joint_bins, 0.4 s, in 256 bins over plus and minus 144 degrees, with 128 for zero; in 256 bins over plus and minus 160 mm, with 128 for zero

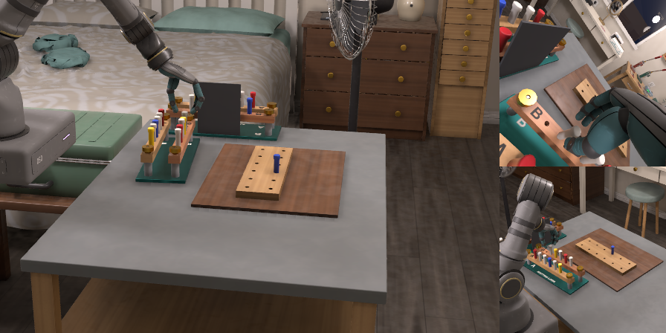R joints 2 32 55 117 -86 50 101, 414 267 115, 2 -8 -100, 100 9 1, 28, tips 13 19 104, 18 60 105, 3 60 105. Torso joints 514. Base. Camera 834 -1588 662, -13 93 -34, 99 15 2

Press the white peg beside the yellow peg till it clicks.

129 130 127 125 128 128 125 90 128 128 128 128 128 128 128 128 128 128 128 128 128
